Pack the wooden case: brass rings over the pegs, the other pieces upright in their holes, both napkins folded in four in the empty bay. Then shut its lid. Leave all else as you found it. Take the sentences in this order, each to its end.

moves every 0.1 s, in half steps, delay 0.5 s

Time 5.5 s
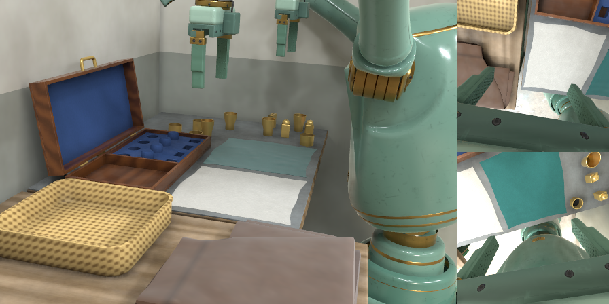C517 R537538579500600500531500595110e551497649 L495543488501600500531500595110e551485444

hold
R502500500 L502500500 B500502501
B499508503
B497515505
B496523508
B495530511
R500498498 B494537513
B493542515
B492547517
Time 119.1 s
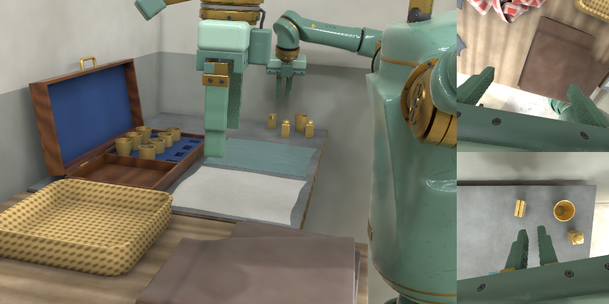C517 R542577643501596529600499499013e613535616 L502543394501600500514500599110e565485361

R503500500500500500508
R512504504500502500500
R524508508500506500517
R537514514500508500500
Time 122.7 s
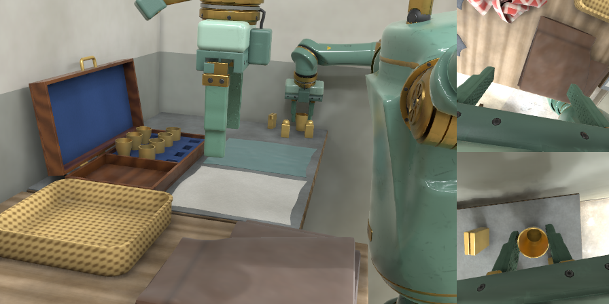C517 R559596650504596529599500486038e626538611 L502543394501600500514500599110e566485361

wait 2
R500492500e500508500
R500482500
R500472500
R500466500
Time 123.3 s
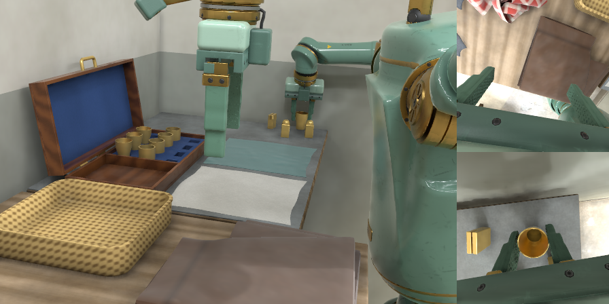C517 R559595650504596529599500486038e626537611 L502543394501600500514500599110e565485361

R500456500
R496448499
R482444491501496498500
R463448482501492498500
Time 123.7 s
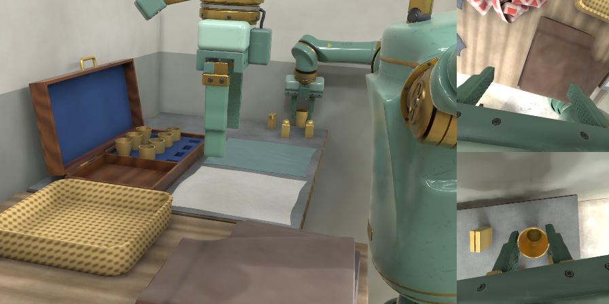C517 R559592650504596529599500486038e626538611 L502543394501600500514500599110e565485361

R448464475500488500500e463498515
R438484473500486500500
R435494470500484500500
R433498469500484500500
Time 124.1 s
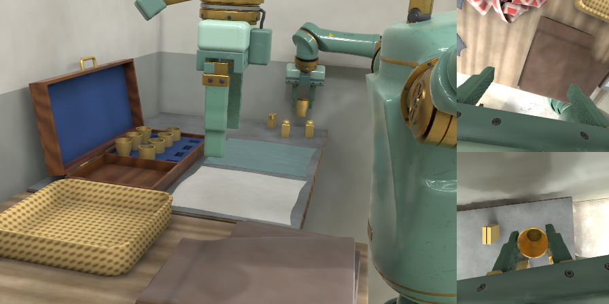C517 R557582649503596529599500487038e625535611 L502543394501600500514500599110e565485361

R433498469500482500500
R433498469500482500500
R433498469500484500500
R432498468500484500500
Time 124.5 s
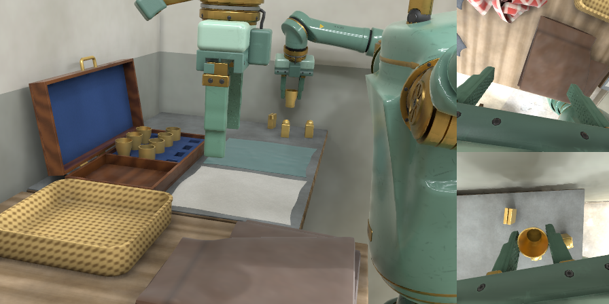C517 R545577643501596530600500497038e616534615 L502543394501600500514500599110e566485361

R433498466500482500500
R434498467500482500500
R433498469500484500500
R432498468500484500500
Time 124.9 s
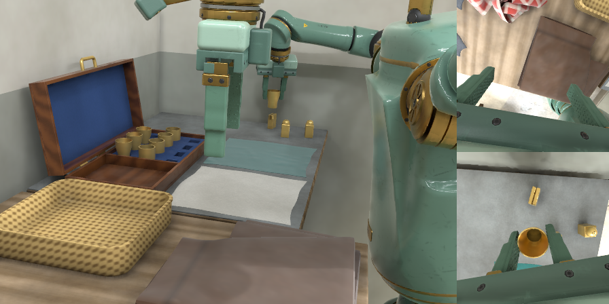C517 R531577637498596529600499509038e604534617 L502543394501600500514500599110e566485361

R432498468502484501500e444494497
R434496467502484501500
R434494467500484503500
R434498467500482500500
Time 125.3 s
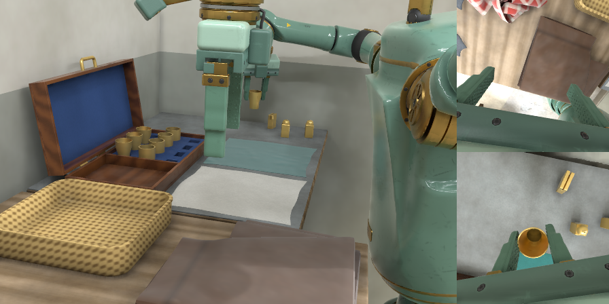C517 R517577630495596529598499521038e592535618 L502543394501600500514500599110e566485361

R433498469500482500500
R433498469500484500500
R434498467500484500500
R434498467500484500500
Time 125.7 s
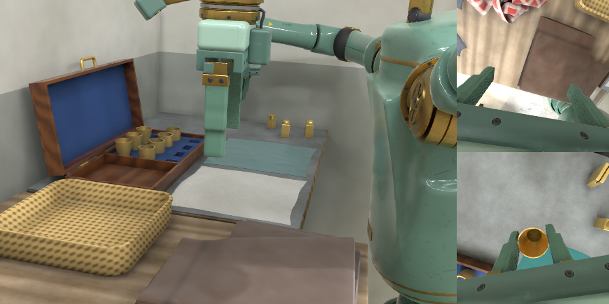C517 R503576624492595529595499532038e579534617 L502543394501600500514500599110e565485361

R432496468502482501500
R433496469500482503500
R434498467500484503500
R434498467500484500500e447488467
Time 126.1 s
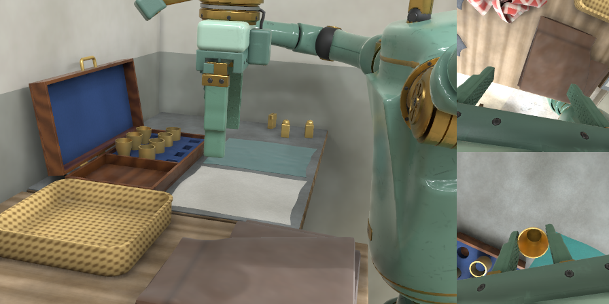C517 R489576617489596527590498543038e566533614 L502543394501600500514500599110e565485361

R433498466500484500500
R433496469502484501500
R438502465502486501500e449492458
R442508461502488501500e448492455
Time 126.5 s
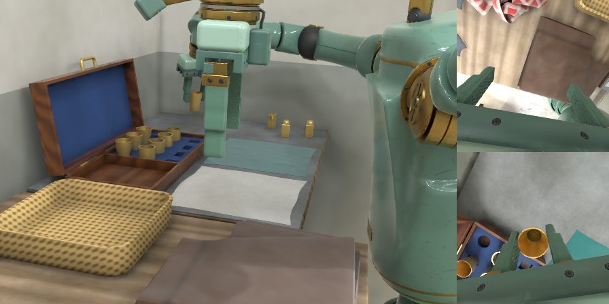C517 R475576610486596526584498554038e554533608 L502543394501600500514500599110e565485361

R450518454
R460530454
R474540468
R488544483
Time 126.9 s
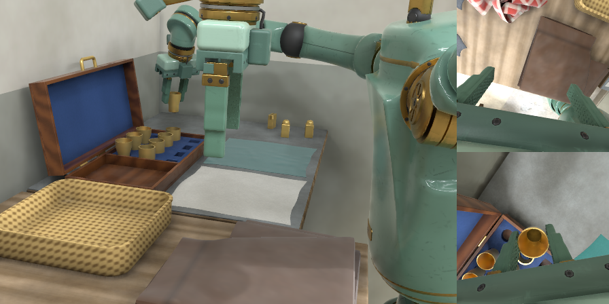C517 R461576603484596524578497563038e542531599 L502543394501600500514500599110e565485361

R496538495
R501528498
R501514498
hold
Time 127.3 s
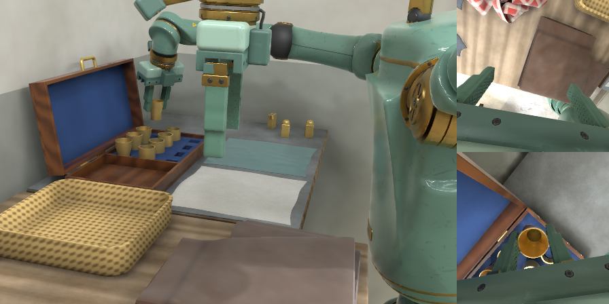C517 R452582595483595524576497565038e534533591 L502543394501600500514500599110e565485361

hold
hold
hold
R500502500
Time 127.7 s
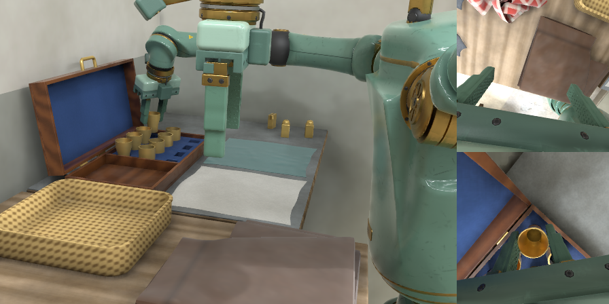C517 R452589594482595524576497565038e533536591 L502543394501600500514500599110e565485361

R501506498
R501510498
R501508498
R500508500
R502508501
R503508500
R503508500
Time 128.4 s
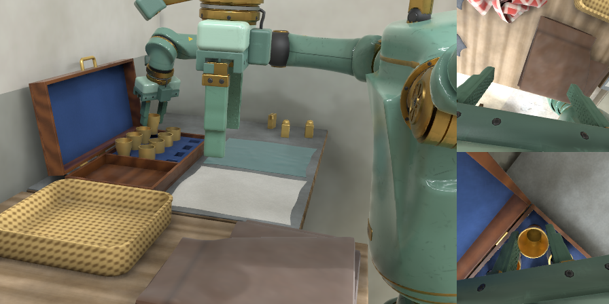C517 R452590594482595524576498565038e533537591 L502543394501600500514500599110e565485361

R500506500
R500508500
R501508498
hold
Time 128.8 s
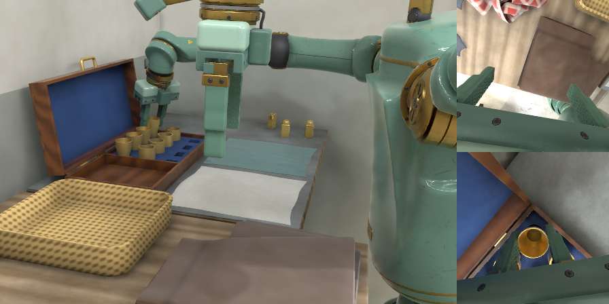C517 R452592594482595524576498565038e533538591 L502543394501600500514500599110e565485361

hold
R501500498
hold
hold
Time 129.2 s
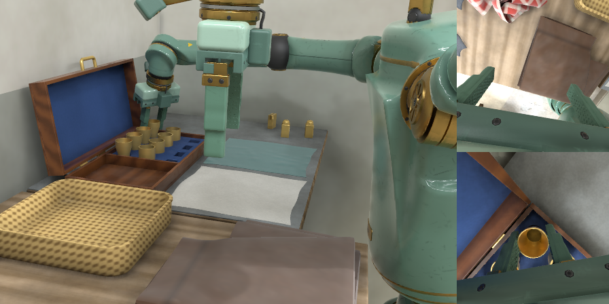C517 R451594594482595524576498565038e533539591 L502543394501600500514500599110e565485361

R501498498498498499510
R501498498500498500509
R500498500499500502500
hold
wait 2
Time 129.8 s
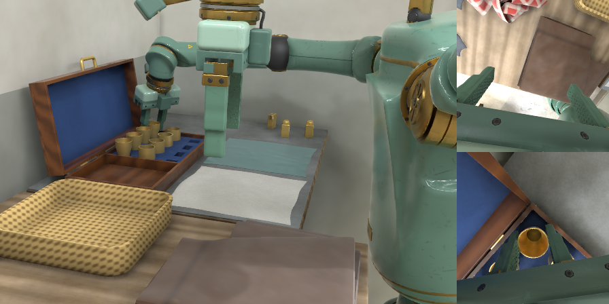C517 R452594594482595524576497565038e533539591 L502543394501600500514500599110e565485361

R506482499
R508462499
R511438499
R520428503500502500500
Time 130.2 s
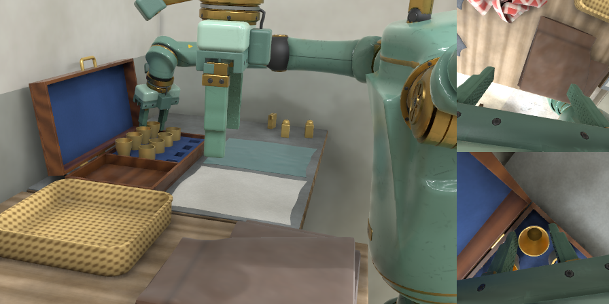C517 R451594594482595523576498566047e533539591 L502543394501600500514500599110e565485361

R546442513498510499500
R573466523497520498500
R588486533496526499500
R592496535496528499497
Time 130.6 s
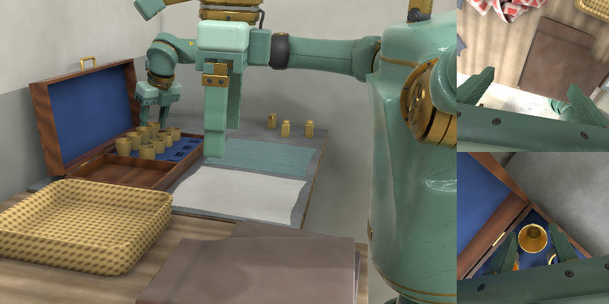C517 R452590594482595524576498566047e535535592 L502543394501600500514500599110e565485361

R594500535494528498500
R594500535495526496500
R593498533495526496500
R593498533495526496500
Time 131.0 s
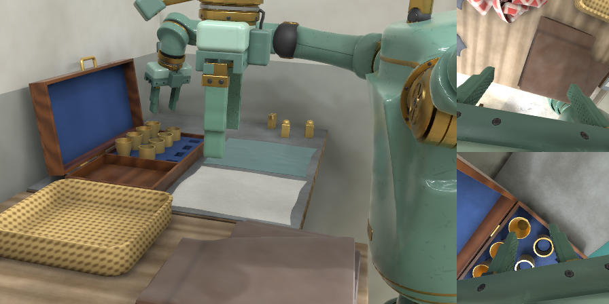C517 R463579597484596524581499558047e545531602 L502543394501600500514500599110e565485361

R593498533496526499500
R593500533496526499500
R594500535497528498500
R594500535495528496500
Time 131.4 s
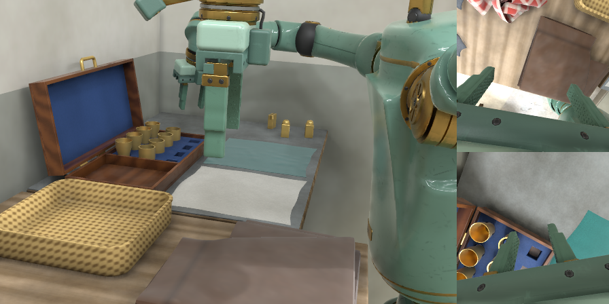C517 R482579604489597524591500542044e560531611 L502543394501600500514500599110e565485361

R593498533494526498500
R591498532496526499497
R590498534497526498497
R592500535497526498500
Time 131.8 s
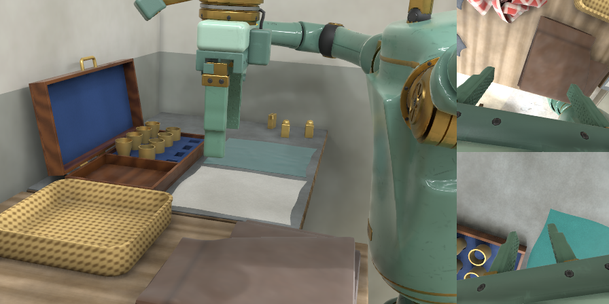C517 R501579611493597522597501525044e577532617 L502543394501600500514500599110e565485361

R590506537496524499500
R588512537496522499500
R572520535
R556528533
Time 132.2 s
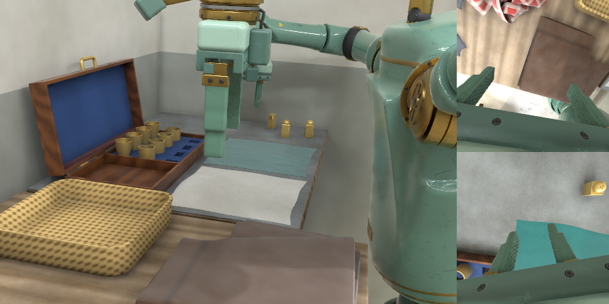C517 R520579617498598520600501506041e594534618 L502543394501600500514500599110e565485361

R541526526
R528520519
R515510509
hold
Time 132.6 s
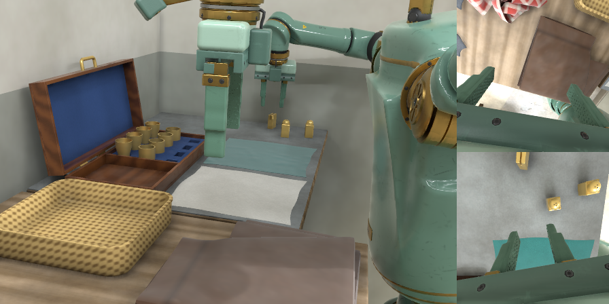C517 R538580625501599517600501490041e611536616 L502543394501600500514500599110e565485361

R500500500500502500500
hold
hold
R502514501500502500497
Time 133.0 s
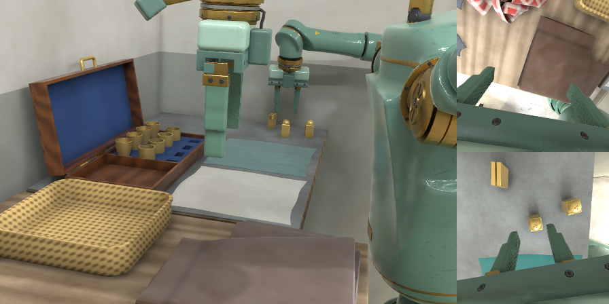C517 R545585630501599517600500490041e617537614 L502543394501600500514500599110e565485361

R502530501500504500500
R500546500
R500552500500502500500e496512502
R501546498
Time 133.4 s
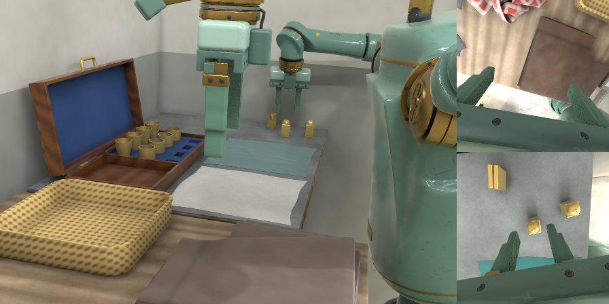C517 R545586630501599517599500489041e617537615 L502543394501600500514500599110e565485361

R501532498
R501518498
hold
hold
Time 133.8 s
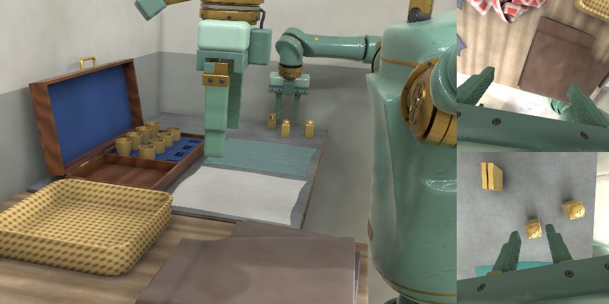C517 R545593630502599517599500487038e616538615 L502543394501600500514500599110e565485361

hold
R502498501500500500493
hold
R500498500500500500493
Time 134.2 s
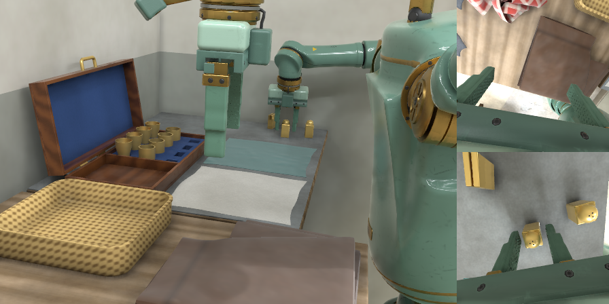C517 R545599630502599517599500487038e616538615 L502543394501600500514500599110e565485361

hold
R501500498500500500493
hold
R501500498500500500493
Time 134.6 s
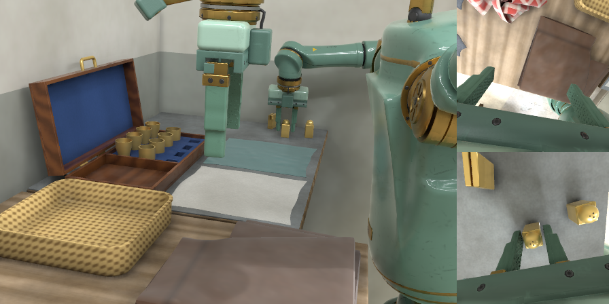C517 R545599630502599517599500487031e616538615 L502543394501600500514500599110e565485361

R500500500500500500504
hold
hold
hold
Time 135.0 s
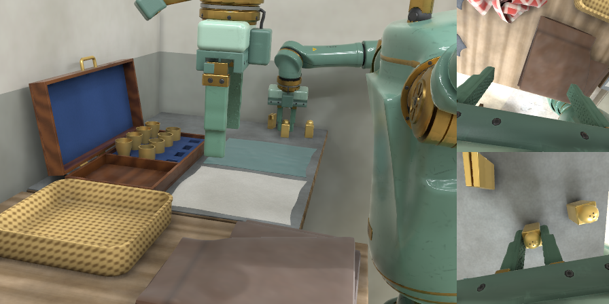C517 R545599630502599517599500487023e616538615 L502543394501600500514500599110e565485361

hold
R502498501
R502494501
R500492500
R500492500
R500492500
R501492498
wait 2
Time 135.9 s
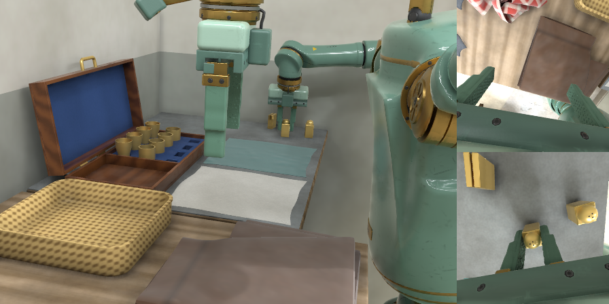C517 R545598630502599517599500487023e616538615 L502543394501600500514500599110e565485361

hold
R500490500
R500480500
R502468501
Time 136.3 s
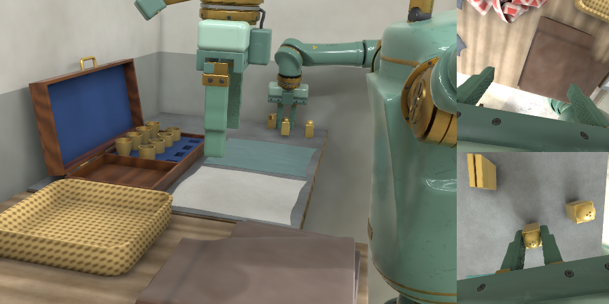C517 R545597630502599517599500487023e616538615 L502543394501600500514500599110e565485361

R500460500
R493452492
R485450481
R468462460500502500500
R454478442
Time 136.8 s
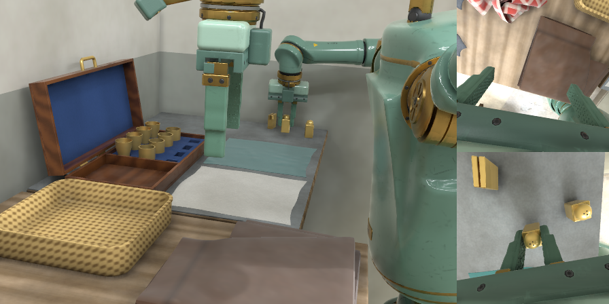C517 R545593630502599517599500487023e616537615 L502543394501600500514500599110e565485361

R448490433500502500500
R448496433500502500500
R448500433500504500500
R447500434
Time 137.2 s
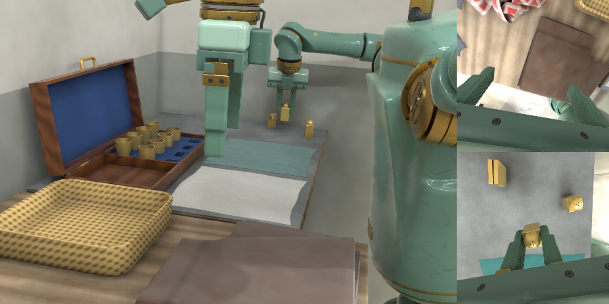C517 R542584626502599517599500486023e613536616 L502543394501600500514500599110e565485361

R447500431
R447498431499502502500
R447498431
R447500434500502500500e423490492
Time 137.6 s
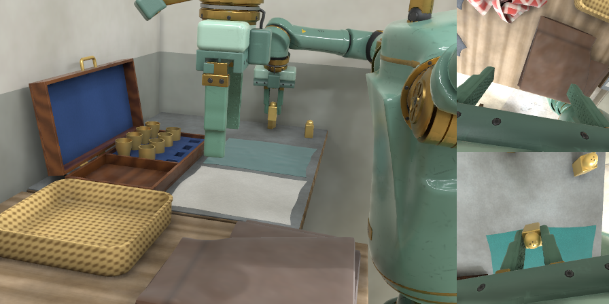C517 R531583612503598517599500484023e600535618 L502543394501600500514500599110e565485361

R447500434500502500500
R447498434
R448498433499502502500
R450500434
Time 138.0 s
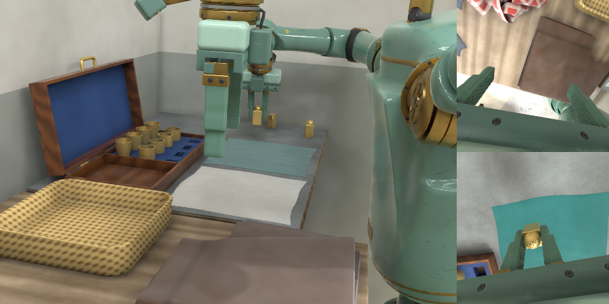C517 R520583598503598517598500483023e584534618 L502543394501600500514500599110e565485361

R450500434500504500500
R447498431
R445498430499502502500
R447498431499502502500
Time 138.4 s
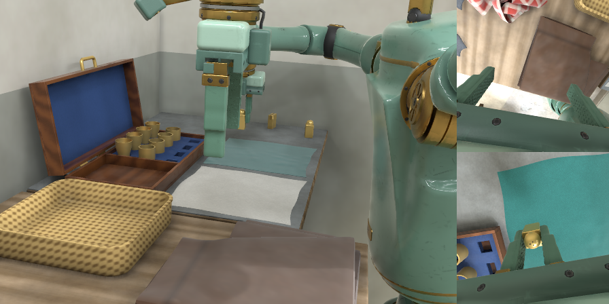C517 R508583584503598517598500481023e568532614 L502543394501600500514500599110e565485361

R449500435
R449500435499502502500
R448500433
R447500431499502502500
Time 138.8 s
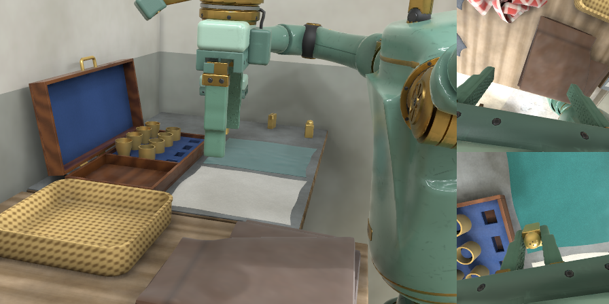C517 R497583570504598517598500479023e551532606 L502543394501600500514500599110e565485361

R446502436
R445504443502502501500
R448510455
R454516467
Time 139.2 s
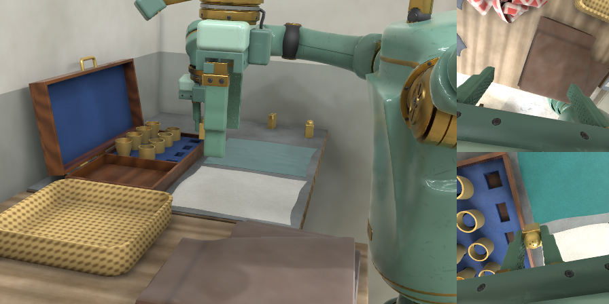C517 R486583556504599516597499477023e538532596 L502543394501600500514500599110e565485361

R469524484
R486524495
R497516500
hold
